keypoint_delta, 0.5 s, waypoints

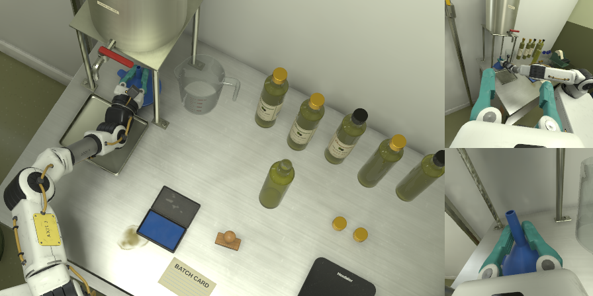R -92 1761 837, 33 5 94, 94 0 -33, 10. L -623 1407 480, 92 14 37, 38 -1 -93, 72. Camera 2748, 7 94 34, 100 -7 0

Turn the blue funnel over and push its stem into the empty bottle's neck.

R490462481510499498491499504 L500500500500500500500500500
